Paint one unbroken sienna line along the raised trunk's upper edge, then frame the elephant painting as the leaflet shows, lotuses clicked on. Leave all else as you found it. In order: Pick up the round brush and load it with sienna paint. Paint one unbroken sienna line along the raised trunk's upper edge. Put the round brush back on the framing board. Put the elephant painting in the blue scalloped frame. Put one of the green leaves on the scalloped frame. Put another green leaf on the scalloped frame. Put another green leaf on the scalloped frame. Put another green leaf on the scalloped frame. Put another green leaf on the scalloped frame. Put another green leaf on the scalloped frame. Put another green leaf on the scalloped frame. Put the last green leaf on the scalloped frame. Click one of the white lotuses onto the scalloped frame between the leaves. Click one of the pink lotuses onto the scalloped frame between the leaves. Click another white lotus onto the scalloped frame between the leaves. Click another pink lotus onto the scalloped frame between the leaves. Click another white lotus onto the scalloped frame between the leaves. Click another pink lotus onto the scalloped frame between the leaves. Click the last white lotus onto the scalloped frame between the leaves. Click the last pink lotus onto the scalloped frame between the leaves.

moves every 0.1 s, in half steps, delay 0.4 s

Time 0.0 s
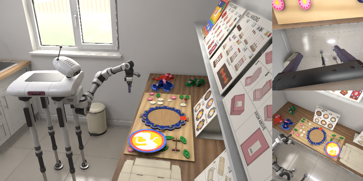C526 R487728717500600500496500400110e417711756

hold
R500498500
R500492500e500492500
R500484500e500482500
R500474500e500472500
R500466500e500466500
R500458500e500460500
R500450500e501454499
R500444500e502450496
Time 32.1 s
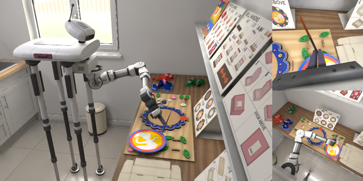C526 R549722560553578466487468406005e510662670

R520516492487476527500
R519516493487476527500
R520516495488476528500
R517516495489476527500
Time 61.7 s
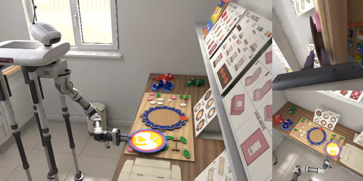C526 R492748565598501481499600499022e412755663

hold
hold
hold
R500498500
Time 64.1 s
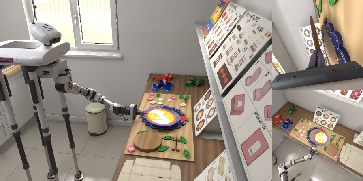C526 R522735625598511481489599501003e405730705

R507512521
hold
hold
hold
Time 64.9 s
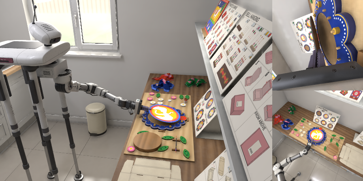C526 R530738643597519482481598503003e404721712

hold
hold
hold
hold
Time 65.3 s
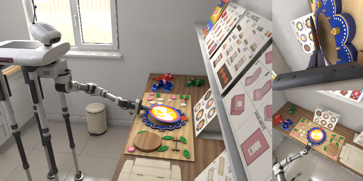C526 R530738643597519482481598503003e404721712

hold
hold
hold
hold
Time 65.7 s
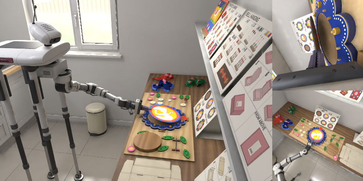C526 R530738643597519482481598503003e404721712

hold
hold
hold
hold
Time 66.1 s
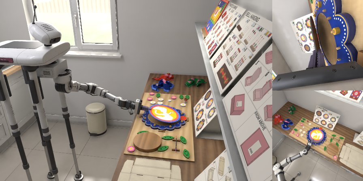C526 R530738643597519482481598503003e404721712

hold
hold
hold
R500504500500502497500
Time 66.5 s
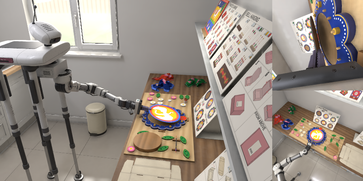C526 R530738643597519482481598503003e404721712

R499510499
R497516500
R499514499500500500540
R500508500500500500540
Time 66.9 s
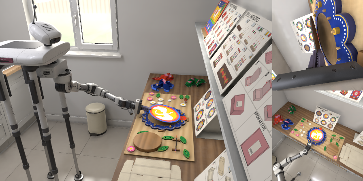C526 R530738643597519482481598503003e404721712

R500502500500500500540
R500500500500500500540
R500500500500500500538
hold
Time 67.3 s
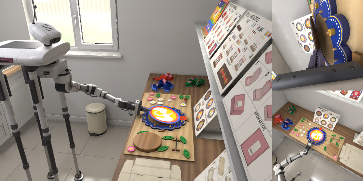C526 R530741643597519481482598503003e403723711

hold
hold
hold
R500500500501500507500
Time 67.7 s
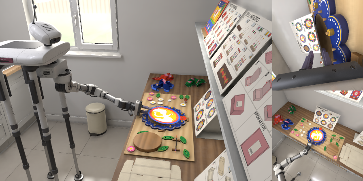C526 R530741643597519481482598503043e403723711

R501502499502500514500
R504504499505500523500
R504510499505500528500
R504508499506500533500
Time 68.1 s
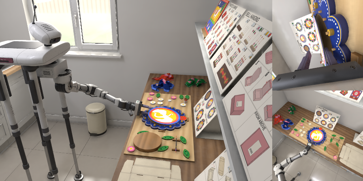C526 R530741643596519482481598503045e404722711

R504508499506500536500
R506506500506500536500
R503508500508500534500
R503508500506500533500
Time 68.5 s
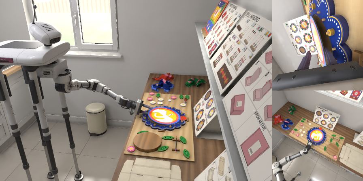C526 R531742642593532482468595506045e410710714

R501508499505500534500
R500508500506500536500
R500508500508500534500e541410456
R500508500505500531500
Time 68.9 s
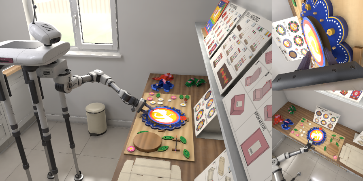C526 R531744642581557485445582511045e422684712

R500506500504500527500
R494502500502500520500
R489502503503500511500
R483500502
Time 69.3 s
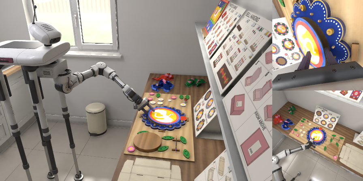C526 R531746642566575488427567514045e430667704

R482500504
R482498504
R482492504
R479474504e484472507
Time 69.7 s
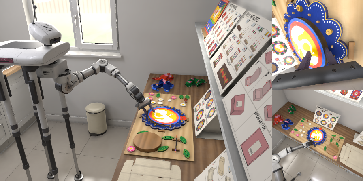C526 R530746642556582489420557515045e432664701

R474458505501500504500
R464458506504500516500
R450470509505500528500e486476505
R442482511506500536500e488494508
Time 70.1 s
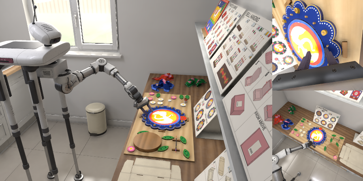C526 R526745643556582489419557515045e428661704

R436490511505502540500
R433490511506502541500
R433488511507500543500
R436490511509500541500
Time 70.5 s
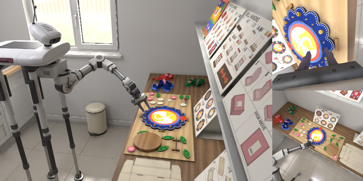C526 R520738644548587491414549517045e426655704

R440490510506500538500
R453490509505500531500e506506497
R464492506504500521500e506518503
R480498502503500511500e504514502
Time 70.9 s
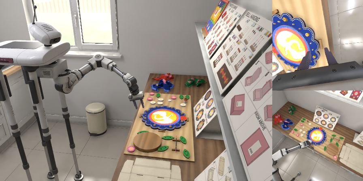C526 R505735647519598496404520519045e425653704

hold
hold
hold
hold
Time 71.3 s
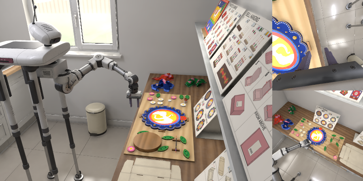C526 R496734649502600499402502519045e426654704

hold
hold
hold
hold
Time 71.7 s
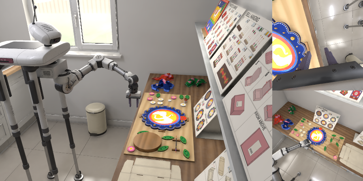C526 R496734649500600500402500519045e426655704

R501500501
hold
hold
hold
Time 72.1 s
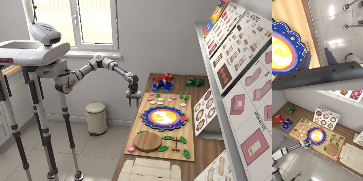C526 R496734649500600500402500519045e426655704

hold
hold
hold
hold
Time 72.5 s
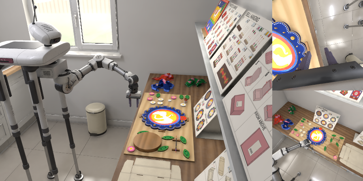C526 R496734649500600500402500519045e426655704

hold
hold
hold
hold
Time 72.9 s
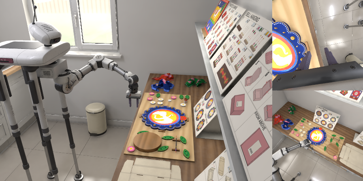C526 R496734649500600500402500519045e426655704

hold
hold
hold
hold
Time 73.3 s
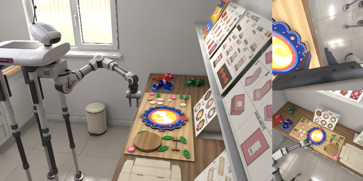C526 R496734649500600500402500519045e426655704

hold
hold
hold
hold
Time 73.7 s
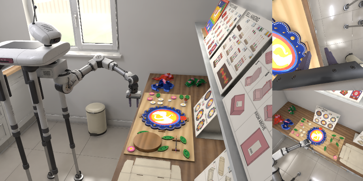C526 R496734649500600500402500519045e426655704

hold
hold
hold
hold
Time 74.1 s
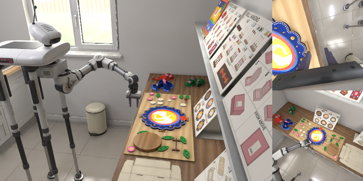C526 R496734649500600500402500519045e426655704

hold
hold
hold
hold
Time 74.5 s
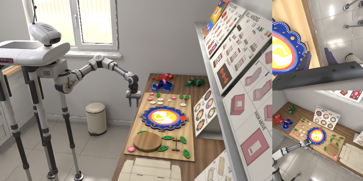C526 R496734649500600500402500519045e426655704

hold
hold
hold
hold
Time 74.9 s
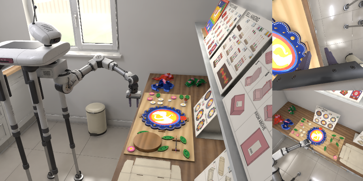C526 R496734649500600500402500519045e426655704

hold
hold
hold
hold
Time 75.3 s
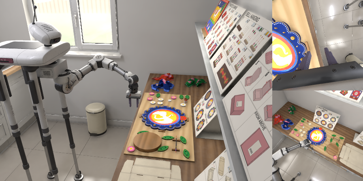C526 R496734649500600500402500519045e426655704

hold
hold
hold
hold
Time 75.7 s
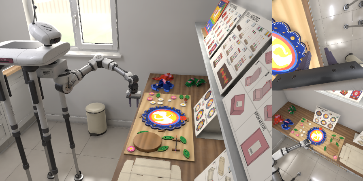C526 R496734649500600500402500519045e426655704

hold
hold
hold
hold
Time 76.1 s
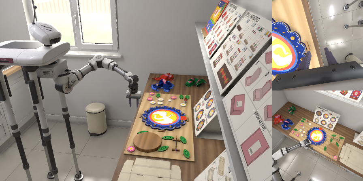C526 R496734649500600500402500519045e426655704

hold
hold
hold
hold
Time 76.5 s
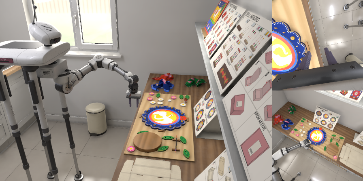C526 R496734649500600500402500519045e426655704

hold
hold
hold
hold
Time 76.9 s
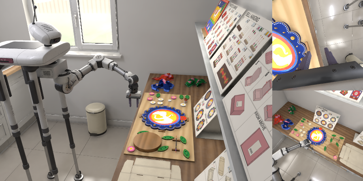C526 R496734649500600500402500519045e426655704

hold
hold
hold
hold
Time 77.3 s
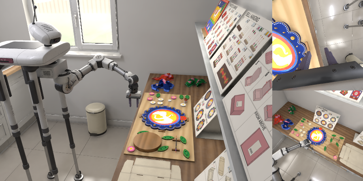C526 R496734649500600500402500519045e426655704

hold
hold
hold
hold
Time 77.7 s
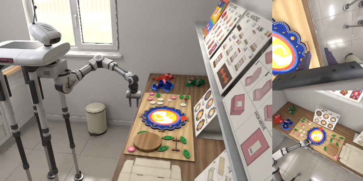C526 R496734649500600500402500519045e426655704

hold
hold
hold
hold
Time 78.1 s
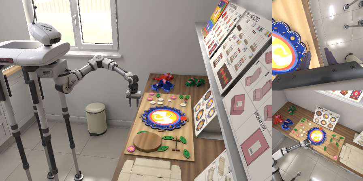C526 R496734649500600500402500519045e426655704

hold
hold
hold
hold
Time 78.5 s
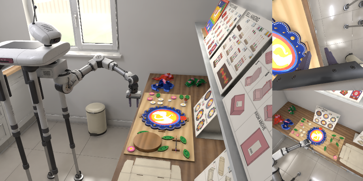C526 R496734649500600500402500519045e426655704

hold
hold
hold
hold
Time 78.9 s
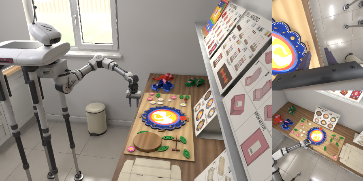C526 R496734649500600500402500519045e426655704

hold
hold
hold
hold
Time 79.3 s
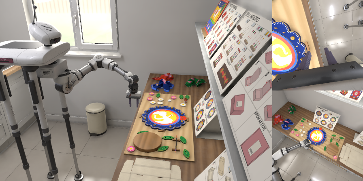C526 R496734649500600500402500519045e426655704

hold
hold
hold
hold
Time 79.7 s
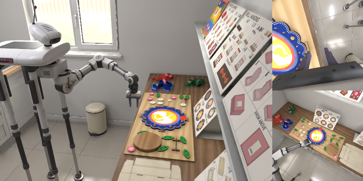C526 R496734649500600500402500519045e426655704

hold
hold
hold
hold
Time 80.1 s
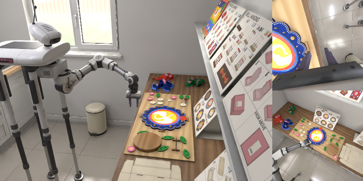C526 R496734649500600500402500519045e426655704

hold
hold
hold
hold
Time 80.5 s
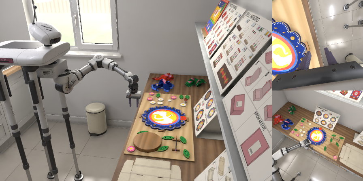C526 R496734649500600500402500519045e426655704

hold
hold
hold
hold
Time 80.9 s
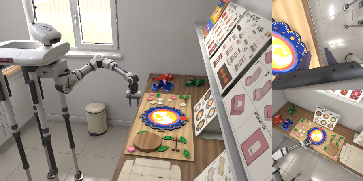C526 R496734649500600500402500519045e426655704

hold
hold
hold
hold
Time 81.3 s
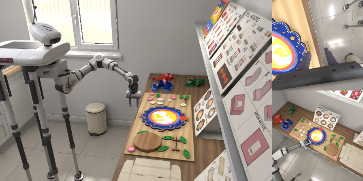C526 R496734649500600500402500519045e426655704

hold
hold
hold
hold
